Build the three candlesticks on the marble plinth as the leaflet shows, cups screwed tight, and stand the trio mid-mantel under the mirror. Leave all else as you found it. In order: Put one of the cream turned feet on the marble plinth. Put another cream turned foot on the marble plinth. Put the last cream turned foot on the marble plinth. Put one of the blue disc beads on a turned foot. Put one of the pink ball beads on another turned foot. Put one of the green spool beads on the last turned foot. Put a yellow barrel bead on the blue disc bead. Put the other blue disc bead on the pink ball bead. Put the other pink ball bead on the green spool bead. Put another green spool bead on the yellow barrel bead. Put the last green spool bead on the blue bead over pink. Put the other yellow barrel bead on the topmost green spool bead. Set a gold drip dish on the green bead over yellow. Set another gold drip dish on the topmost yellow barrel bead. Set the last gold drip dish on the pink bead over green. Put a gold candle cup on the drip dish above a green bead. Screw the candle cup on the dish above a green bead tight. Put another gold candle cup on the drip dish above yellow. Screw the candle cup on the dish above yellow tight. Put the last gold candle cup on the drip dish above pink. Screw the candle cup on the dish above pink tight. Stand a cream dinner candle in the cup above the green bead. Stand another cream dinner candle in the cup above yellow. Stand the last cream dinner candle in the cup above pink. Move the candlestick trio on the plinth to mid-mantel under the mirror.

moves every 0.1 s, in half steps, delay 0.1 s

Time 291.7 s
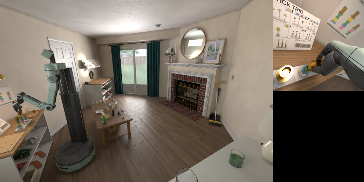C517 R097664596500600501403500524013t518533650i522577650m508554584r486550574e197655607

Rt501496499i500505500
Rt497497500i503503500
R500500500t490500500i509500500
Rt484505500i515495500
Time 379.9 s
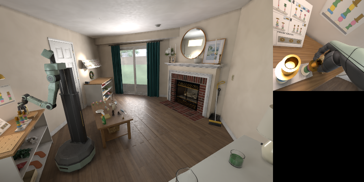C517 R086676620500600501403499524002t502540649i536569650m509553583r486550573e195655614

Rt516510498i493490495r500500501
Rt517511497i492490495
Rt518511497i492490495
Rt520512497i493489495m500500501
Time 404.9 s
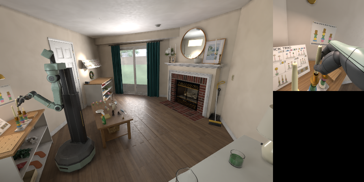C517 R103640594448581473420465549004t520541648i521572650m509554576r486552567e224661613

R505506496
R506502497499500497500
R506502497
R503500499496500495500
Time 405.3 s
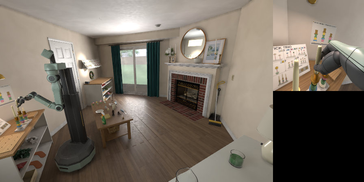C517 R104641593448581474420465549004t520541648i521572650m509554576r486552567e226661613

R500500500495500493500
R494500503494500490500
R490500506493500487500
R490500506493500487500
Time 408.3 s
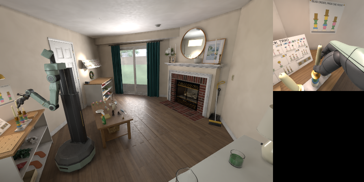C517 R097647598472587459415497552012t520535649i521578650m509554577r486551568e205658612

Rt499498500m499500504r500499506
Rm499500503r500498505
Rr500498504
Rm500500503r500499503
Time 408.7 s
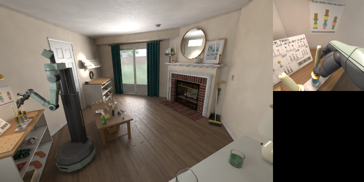C517 R097647598472587459415497552019t520530649i520582650m508553583r486549577e205658612

Rm500500503
hold
Rm500500503
R502498501
R507496508m500500502
R511494520
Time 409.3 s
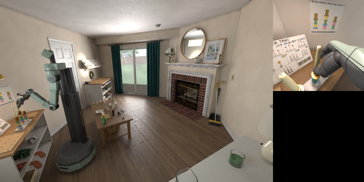C517 R097647598472587459415497552018t520530649i520583650m508552589r486548580e205658612

R515494534
R514496545t500499500i500501500
R499512550500502500500
R479532553i499501500
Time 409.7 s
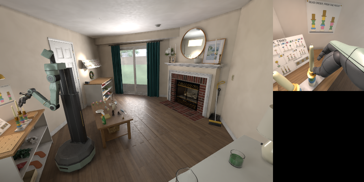C517 R100646604472587459415497552019t520530649i520583650m508552589r486548580e207658614

R464548560501504498500
R458554566501506498500
R456556569500506500500
R455558571
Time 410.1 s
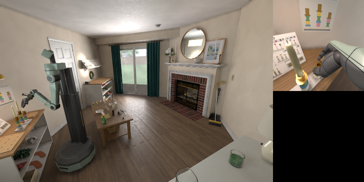C517 R094655617472587459416498554020t520529649i520584650m508552590r486548580e206658617

R456558569500506500500
R454556568500506500500
R454556568500506500500
R456556569500506500500
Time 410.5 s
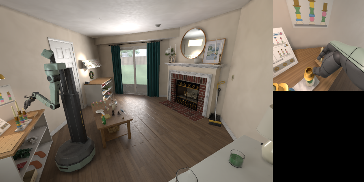C517 R084668633471587459417499556020t520529649i520584650m508552590r486548580e202657621

R456558569502506501500
R454556568502506501500
R457554568500506500500
R458550559500506500500
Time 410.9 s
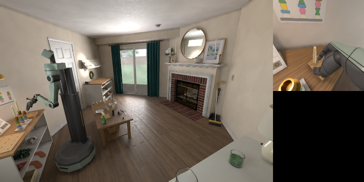C517 R074681648471587460419500559020t520529649i520584650m508552590r486548580e195654627

R460542535
R464534512
R473522494
R482510487502502501500
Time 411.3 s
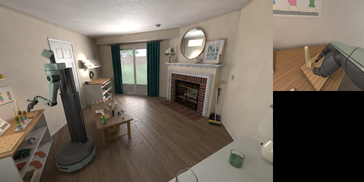C517 R065690657470586459421501561020t520529649i520584650m508552590r486548580e188650631

R490502490
hold
hold
hold
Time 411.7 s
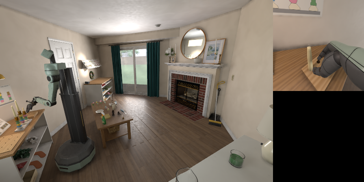C517 R063692655470587460421501561020t520529649i520584650m508552590r486548580e186650631

hold
R495502493
R488506484
R482508476
R480510475
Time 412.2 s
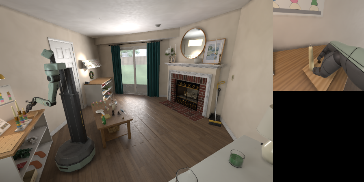C517 R061692653470587460421500561020t520529649i520584650m508552590r486548580e186649630

R482508478
R490504485
R495500493
hold
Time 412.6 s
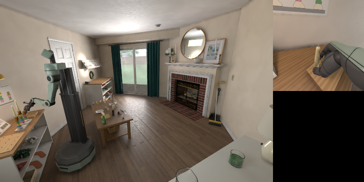C517 R058694649470587460421500561020t520529649i520584650m508552590r486548580e183649629

hold
Rt500502500i500498500
Rt500505500i501495500
hold
Rt500504500i501495500
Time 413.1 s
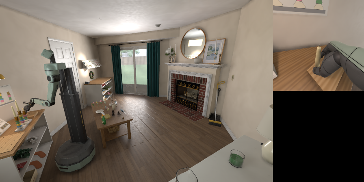C517 R057694648470587460421500562017t520531649i520582650m508552590r486548580e183648629

Rt500504500i500495500
Rt500504500i500495500
Rt500504500i500495500
Rt500504500i501495500
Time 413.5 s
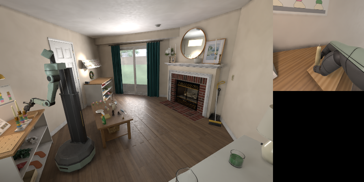C517 R057694648469587460421500562008t520536649i521575650m508552590r486548580e183648629

Rt500504500i501495500
Rt500503499i501496499
Rt500509497i501491497m500500497r500501497
Rt501514495i502486495m500500496r500500496
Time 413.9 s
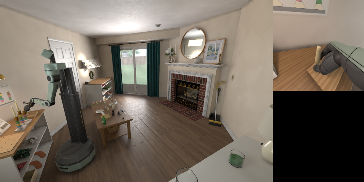C517 R057694648469587460421500562005t520538649i522572651m508552590r486548580e183648629

R500498500t502515495m500500496
R500490500t502515496i502485495m500500496r500500497
R500480500m500500496r500500497
R500472500m500500496r500500497
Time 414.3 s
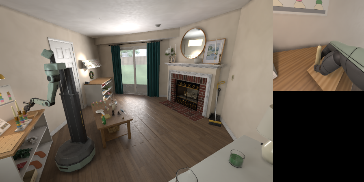C517 R057693648469587460421500562003t520540648i522571650m508552585r486548575e183648629

R500464500m500500496r500501497
R500454500m500500496r500501497
R504444498502500501500
R517434487502498504500m500501497r500501497
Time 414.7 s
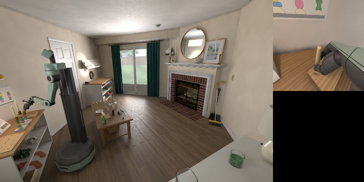C517 R057686648469587460421500562003t519540648i521571650m508553579r486549571e183648629

R531426474505496507500
R545426461507496511500
R554432453508494514500m500500499r500502499
R559438448508492514500
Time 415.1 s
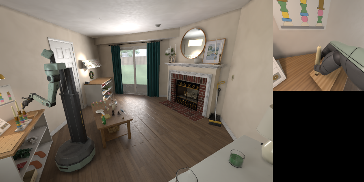C517 R063670643465586464421493560004t519540648i521571650m508554577r486550568e188651626

R561440445510492515500
R564444444510494515500
R565450442508494514500
R565458442508492514500
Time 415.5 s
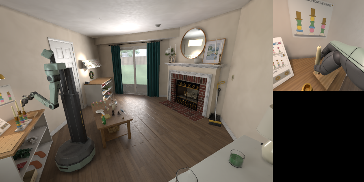C517 R076657632457585469420479556004t519540648i521571650m508554576r486552568e202657620

R561466445509492512500
R550478457507494508500
R537490468503496506500
R520504481502496505500
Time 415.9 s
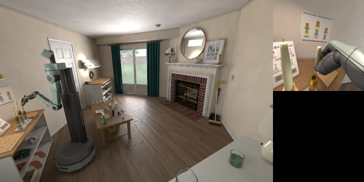C517 R089649621450582473420468550004t519540648i521571650m508554576r486552568e215660616

R509516492
hold
R501504498
R500500500
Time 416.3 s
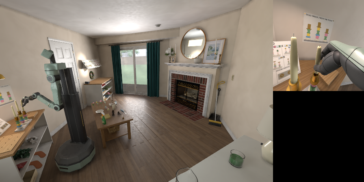C517 R092651618449581473420466549004t519540648i521571650m508554576r486552568e221660615

hold
Rt503515495i502486495
hold
hold
R500502500
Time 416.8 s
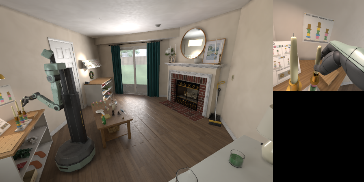C517 R092651618449581472420466549004t520540648i521571650m508554576r486552568e221660615

R501506498
R502508497501500503500
R504510498
R505510498
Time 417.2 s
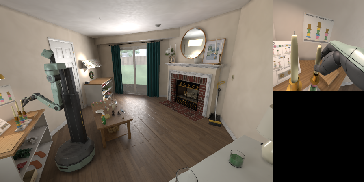C517 R092652618448581473420465549004t520540648i521571650m508554576r486552568e222660615

R506506497
R505502496499500497500
R505500496498500496500
R504500498497500494500
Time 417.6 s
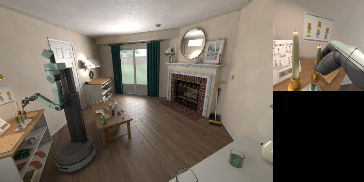C517 R093653617449581472420466549004t520540648i521571650m508554576r486552568e224661614

R499500502494500490500
R493500505493500489500
R489500507493500489500
R489500507493500487500
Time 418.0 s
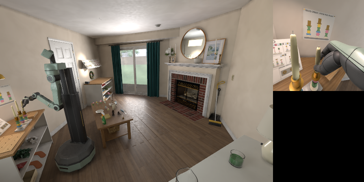C517 R093653618454583469418473550004t519539648i521571650m508554576r486552568e220660615

R490500506493500487500
R490502506494500490500
R490502506494500490500
R490502506494500490500
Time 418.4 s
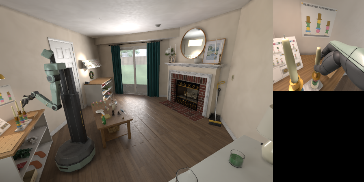C517 R091654619461585465416483551004t520539648i521571650m508554576r486552568e212659616

R489502507494500490500
R489502507494500490500
R490502506494500490500
R492504507495500493500
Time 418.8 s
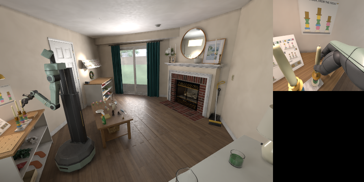C517 R088654620468586461415492552004t520539648i521571650m508554576r486552568e206658618

R494506506497500494500
R494506506498500495500
R494506503498500496500
R495508502
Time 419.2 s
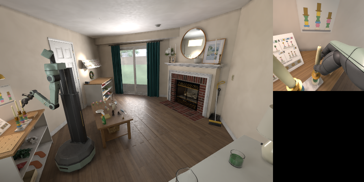C517 R087656621472586459415497552004t520539648i521571650m508554576r486552568e202657619

R498510503
R499510502
R500510500
R500508500t501508498i501493498
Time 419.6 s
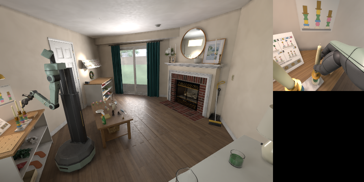C517 R086658622472586458415498552004t520539648i521571650m508554576r486552568e202657619

R500504500t499500500i500499500
Rt500499500i500501500
hold
Rt500499500i500501500
R500500500498500499500
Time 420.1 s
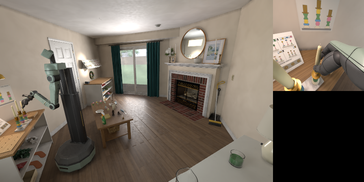C517 R086659622472586458415498552007t520537648i521573650m508554576r486552568e203657619

Rt500495500i499505500m500500501r500500501
Rt500491500i499509500m500500502r500498505
Rt500493500m500499508r500499506
Rt499497500m500499506r500499506
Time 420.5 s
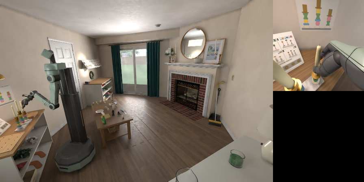C517 R086659622472586457415498552017t520531649i520580650m508553578r486551571e202657619

Rm500497506r500499506
Rm500498505r500498505
Rm500499504
Rr500499502
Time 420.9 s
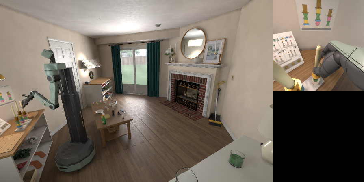C517 R086659622472586457415498552018t519529649i520583650m508550586r486549578e202657619

Rm500501502
hold
Rm500501501
R504498505m500501501
R508496514
R518494524
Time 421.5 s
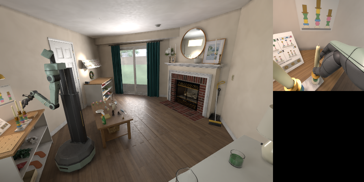C517 R087659622472586457415498552019t519529649i520582650m508552589r487548580e202657619

R531492531497500501500
R547498522491502504500
R564516501483502509500
R572526486480502511500
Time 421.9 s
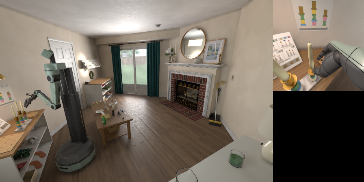C517 R095658627470583454415499553019t519529649i520582650m508552589r487548580e208658620

R575530481477504512500
R563526483480504511500
R541518489486502508500
R520512493491500504500
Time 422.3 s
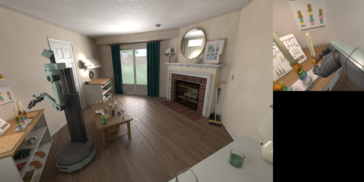C517 R109663623462573443417499555019t519529649i520582650m508552589r487548580e229661614

R506506497
hold
hold
hold
Rt500499500i500502500m499501501
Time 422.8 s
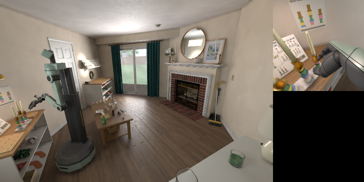C517 R111664622461570441416500555019t519529649i520582650m508552589r487548580e233661612

Rt500490502i500512502m499501511
Rt500475502i503526502m498516539
Rt500467500i507534499m497551555
Rt501473498i509527497m499567543
Rt500481497i507516497m502547517
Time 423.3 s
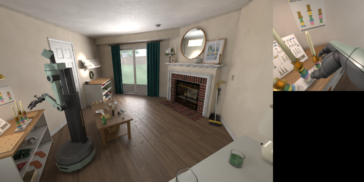C517 R111664622461570441416500555066t519505651i524610652m506571633r487548580e233661612

Rm503524502
Rt500496499m502511500
hold
R501502498t500505501i500496501m500493500
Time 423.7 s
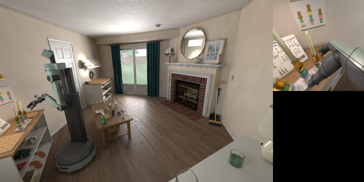C517 R111664622461570441416500555115t519487648i530626649m508623650r487548580e233661612

R501504498497502501500t500508501i500493501m500488500
R500510496489504503500t500510501i500491501m500489500
R499516490483504506500t500510500i500491500m500492500
R499520486477504508500t500510500i500490500m500492500
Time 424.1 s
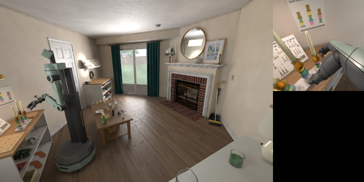C517 R111665622459568439417501556101t520495649i530618650m508614650r487548580e235660611

R498524483473506510500t500510500i500490500m500490500
R498528483471508511500t500511500i500490500m500489500
R499532481469508510500t500511500i500490500m500489500
R497530480469508510500t500510500i500490500m500495500
